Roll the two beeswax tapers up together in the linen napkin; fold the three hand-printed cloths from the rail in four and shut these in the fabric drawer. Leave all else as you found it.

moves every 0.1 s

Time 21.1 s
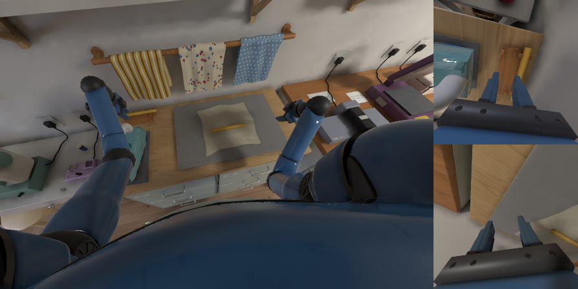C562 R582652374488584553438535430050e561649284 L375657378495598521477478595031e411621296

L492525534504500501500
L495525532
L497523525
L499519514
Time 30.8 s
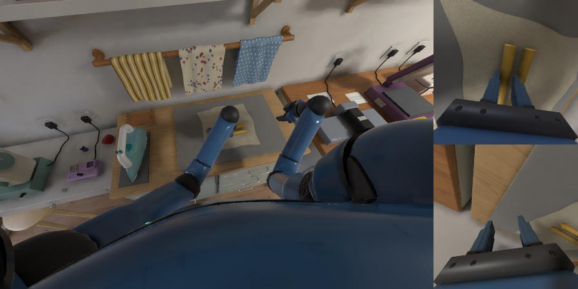C562 R582651374488584553438535430050e561649284 L507673355495597522478477595027e469638277

R500475499e501479502 L500474499e501478501
R500475499e501479502 L500474500e501478501
R500479500e500480501 L500479500e500479501
R500480500e500480500 L500480500e500480500
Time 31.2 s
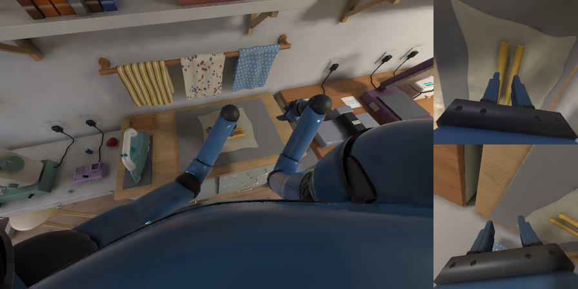C562 R582650374488584553438535430050e561649285 L507671356495597522478477595027e470637278

R500480500e500480500 L500481500e500480500
R500480500e500480500 L500480500e500480500
R500479500e500480500 L499480499e500480500
R499479500e500480500 L500479500e500479500
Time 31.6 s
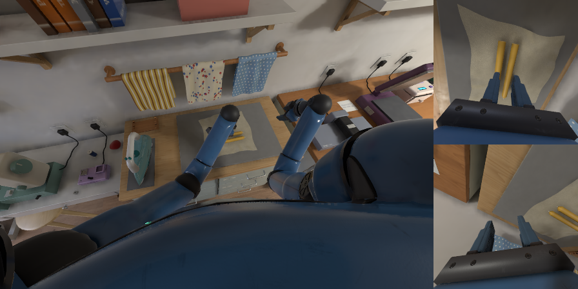C562 R582650374488584553438535430050e561648285 L507671356495597522478477595027e470636277

R499482500e499480499 L500482500e500480500
R500487500e498482496 L500487500e499481499
hold
hold
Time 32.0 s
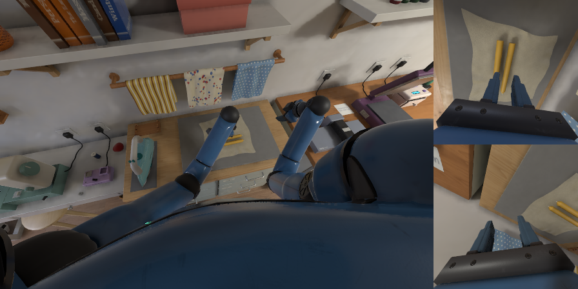C562 R582652374488584553438535430050e560649284 L507673356495597522478477595027e470638277

hold
hold
hold
hold
R499499499 L499499499
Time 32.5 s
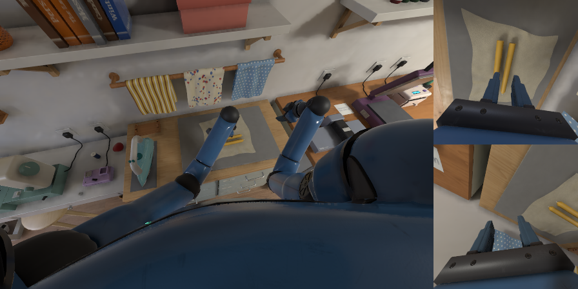C562 R582652374488584553438535430050e560649284 L507673356495597522478477595027e469638277

R498499499 L498499499 B500498500
R497499499 L496499499 B500497500
R496500499 L496499499 B500496500
R495500499 L495500499 B500494500
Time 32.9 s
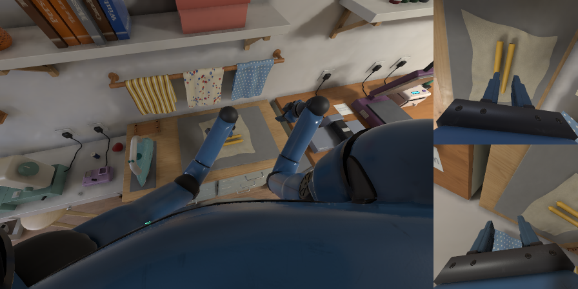C562 R581652373488584553438535430050e560650284 L506673355495597522478477595027e469638277

R493499499 L493500499 B499493500
R493500498 L493500498 B499492500
R491500498 L491500498 B500491500
R490499498 L490499498 B500490500
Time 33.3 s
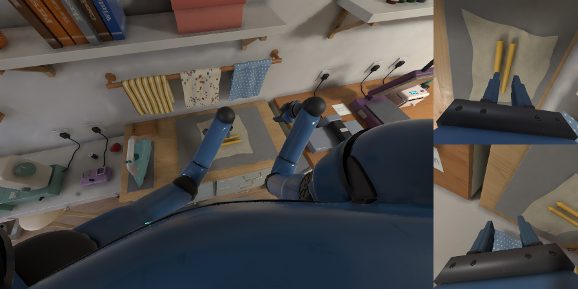C562 R578652373488584553438535430050e559650283 L503673355495597522478477595027e467640276

R489500498 L489500498 B499489500
R488500498 L488500498 B499488500
R487500498 L488500497 B500487500
R487499497 L487499497 B500486500
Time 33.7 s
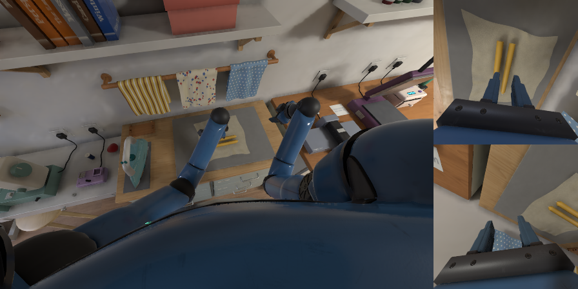C562 R572652372488584553438535430050e556651281 L497673354495597522477477595027e464641274

R486499497 L486500497 B499486500
R486500497 L485500497 B499485500
R485500497 L484500497 B499485500
R484499497 L485499497 B499484500
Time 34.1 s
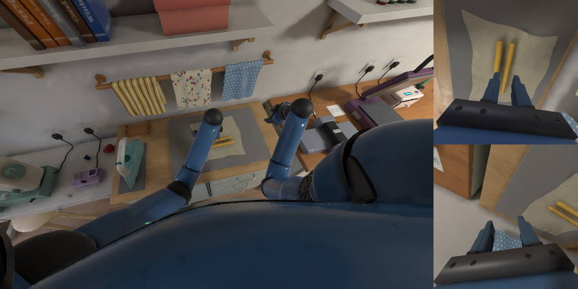C562 R565652371488584553438535430050e554652279 L490673353495597522478477595027e461643272

R484500497 L485500497 B499484500
R484500497 L484500497 B499484500
R484500497 L484500497 B499484500
R483499497 L483500497 B499483500
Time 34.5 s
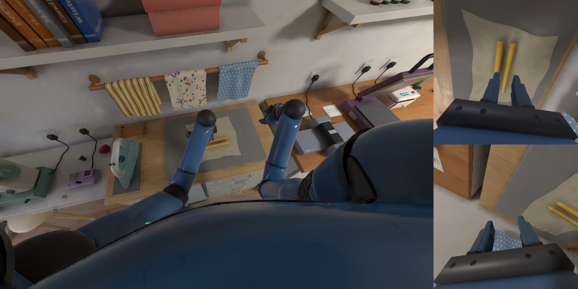C562 R558652369488584553438535430050e551652277 L483673351495597522478477595027e457645269

R483499497 L483499497 B500483500
R484500497 L484499497 B500484500
R485501497 L485500497 B499485500
R485500497 L485500497 B499485500
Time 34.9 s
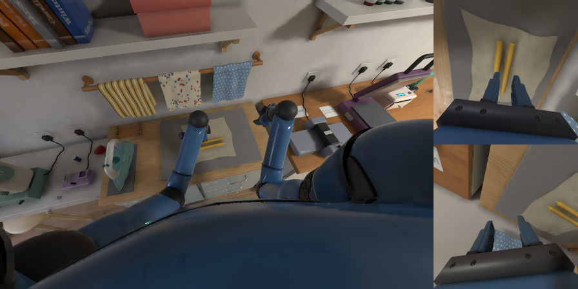C562 R551652368488584553438535430050e550653275 L476673350495597522478477595027e455647267

R485499496 L485500497 B499485500
R486499497 L486500497 B499486500
R487500498 L487500497 B499487500
R487500498 L487499498 B500487499
